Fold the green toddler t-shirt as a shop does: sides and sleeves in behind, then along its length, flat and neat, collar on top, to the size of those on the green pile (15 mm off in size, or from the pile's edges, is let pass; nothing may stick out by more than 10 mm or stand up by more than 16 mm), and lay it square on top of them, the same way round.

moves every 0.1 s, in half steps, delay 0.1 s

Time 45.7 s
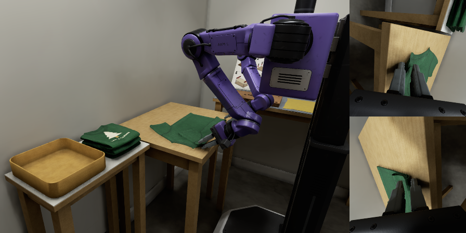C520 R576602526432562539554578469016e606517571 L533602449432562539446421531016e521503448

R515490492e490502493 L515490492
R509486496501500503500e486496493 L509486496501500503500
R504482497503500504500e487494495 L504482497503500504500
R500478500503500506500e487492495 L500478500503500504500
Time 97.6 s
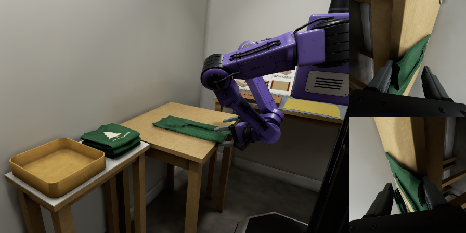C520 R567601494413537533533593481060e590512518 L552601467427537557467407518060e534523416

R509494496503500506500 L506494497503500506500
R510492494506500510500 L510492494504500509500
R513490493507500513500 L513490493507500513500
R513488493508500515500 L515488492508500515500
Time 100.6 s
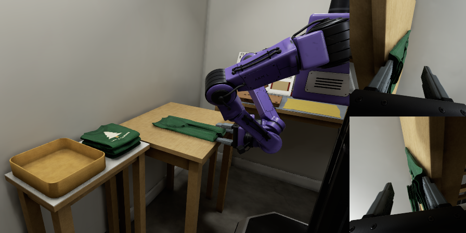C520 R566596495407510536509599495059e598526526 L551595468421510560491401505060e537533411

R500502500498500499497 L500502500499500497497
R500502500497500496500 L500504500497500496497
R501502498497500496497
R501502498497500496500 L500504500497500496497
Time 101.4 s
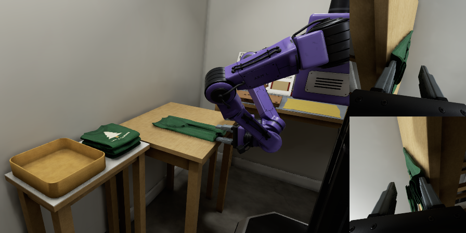C520 R566596495408513536512599493045e597525525 L551596468421514560488401507048e537532411

R500500500500500500497
L500500500500500500497
R502500501500502500497
L500500500500500500497
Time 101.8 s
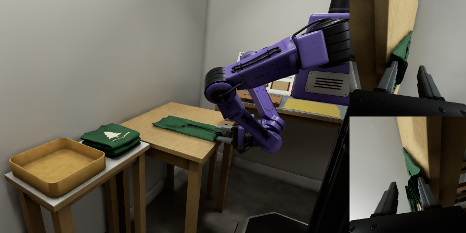C520 R566596495408514536512599493039e597525525 L551596468421514560488401507042e537532412

R500500500500500500497
L500500500500500500497
R500500500500500500497
L500500500500500500497
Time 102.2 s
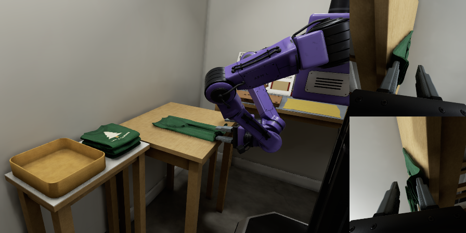C520 R566596495408514536512599493033e597525525 L551596468421514560488401507036e537532412

R500500500500500500497
L500500500500500500497
R500500500500500500497
L500500500500500500497
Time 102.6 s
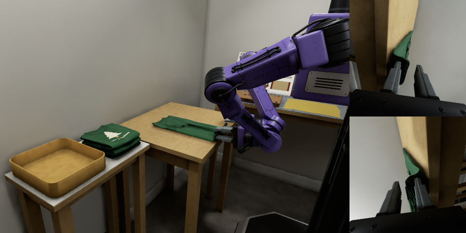C520 R566597495408514536512599493027e597525525 L551596468421514560488401507030e537532412

R500500500500500500497
L500500500500500500497
R500500500500500500497
L500500500500500500497
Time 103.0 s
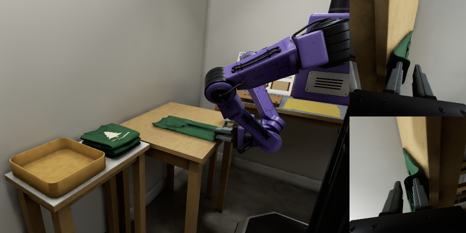C520 R566597495408514536512599493021e597525525 L551596468421514560488401507024e537532412

R500498500500500500497
L500500500500500500497
R500500500500500500497
R500500500 L501500498500500500497
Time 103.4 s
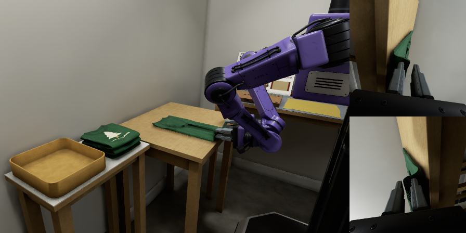C520 R566596495408514536512599493015e597525525 L551596468421514560488401507018e537532412

R500500500500500500497
L500500500500500500497
R500500500500500500497
L502500501500500500497
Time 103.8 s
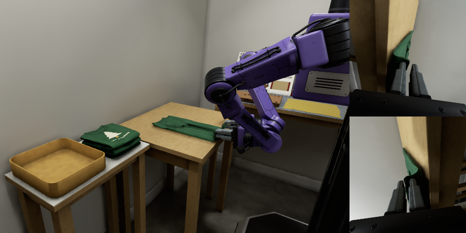C520 R566596495408514536512599493008e597525525 L551596468421514560488401507012e537532411

R500500500500500500497
L500500500500500500497
hold
hold
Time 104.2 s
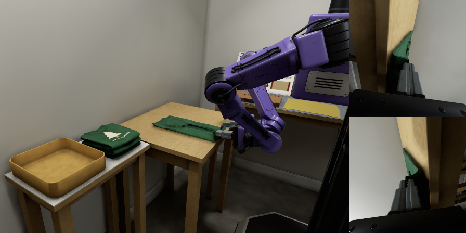C520 R566596495408514536512599493004e597525525 L551596468421514560488401507000e537532412

hold
R500500500500500500507
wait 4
L500500500497500496536
L500500500497500494500
L500500500493500487500
L500502500491500482500
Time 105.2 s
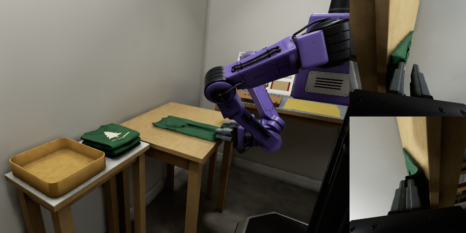C520 R566596495408514536512599493004e597525525 L551597468421515560487401508031e537531412

L500504500487500477500
L497504501486500475500
L497502501485500472500
L496502503483500471500
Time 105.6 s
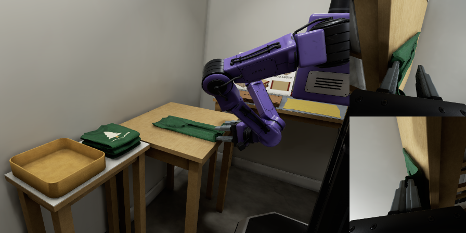C520 R566596495408514536512599493004e597525525 L551597468424527559476404514036e535525414

L496502503483500471500
L496504503483500471500
L497504501484500469500
L497504501484500469500
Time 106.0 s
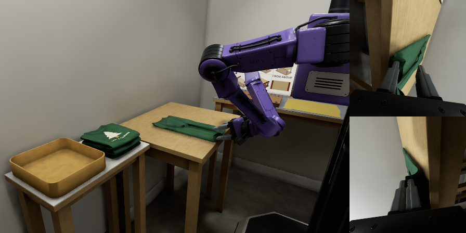C520 R566596495408514536512599493004e597525525 L550597468429543556462410522036e532515417

L496504503484500469500
L496504503483500471500
L496504503483500471500
L497504501483500471500
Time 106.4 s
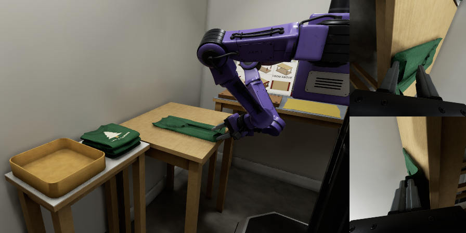C520 R566596495408514536512599493004e597525525 L550598469437559551448420529036e531504418

L497504501484500469500
L497504501484500469500
L497504501484500469500
L499504502484500469500
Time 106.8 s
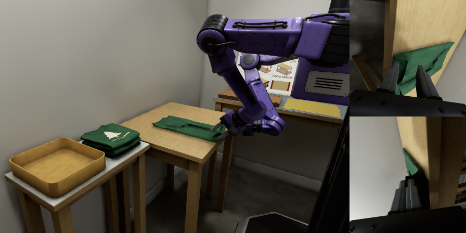C520 R566596495408514536512599493004e597525525 L549599469448572545436432536036e530495417

L499504502483500471500
L499502502483500471500
L499504502483500471500
L499504502484500469500
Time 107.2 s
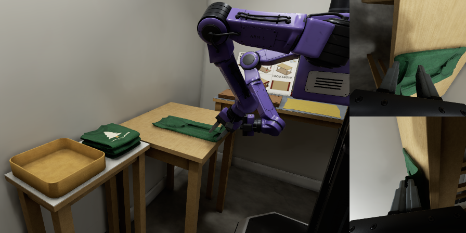C520 R566596495408514536512599493004e597525525 L549600469460583538427446542036e530488415

L500504500484500469500
L500504500484500469500
L500506500485500472500
L499504502488500476500
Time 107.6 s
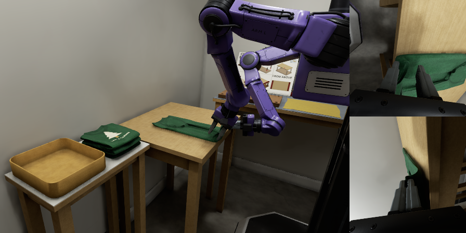C520 R566596495408514536512599493004e597525525 L549600469474592530419463546036e531482414

L499502502490500479500
L499502502492500485500
hold
hold
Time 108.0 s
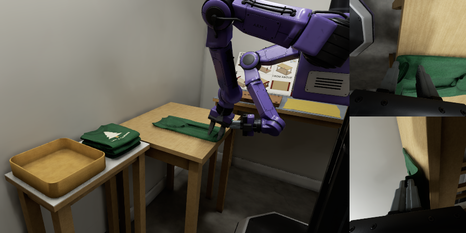C520 R566596495408514536512599493004e597525525 L549601469486596524416475548036e533478416

L500500500
hold
hold
L503500499501500498497
L504500497
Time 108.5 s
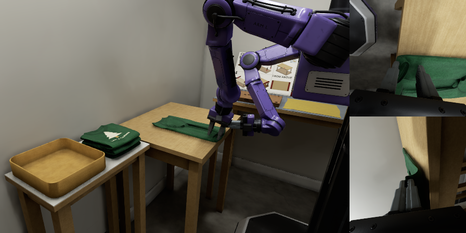C520 R566596495408514536512599493004e597525525 L548601469487597523415477548036e534477417

L506500497499500497497
L506500497498500499497
L506502497498500499500
L506502497498500499497
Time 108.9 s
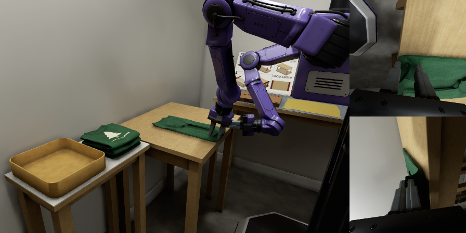C520 R566596495408514536512599493004e597525525 L549601469488597523415478548030e534477417

L506502497
L506500497499500497497
L506500497
L506500497499500497497
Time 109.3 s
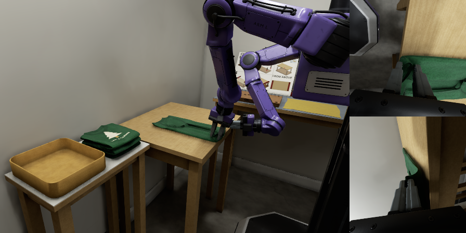C520 R566596495408514536512599493004e597525525 L550602468489597522415479548024e534477417

L506500497
L506502497498500499497
L506502497
L506502497498500499497
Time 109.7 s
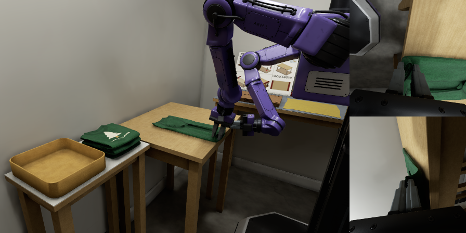C520 R566596495408514536512599493004e597525525 L551602468490597522415480548018e534477417

L506500497499500497500
L506500497499500497497
L506500497
L506500497499500497497
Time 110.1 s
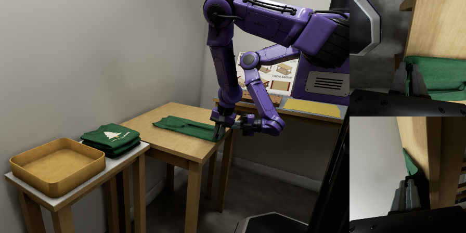C520 R566596495408514536512599493004e597525525 L552602467491597521415482549012e534477417

L506500497
L506502497498500499497
L506502497
L504500497500500500500
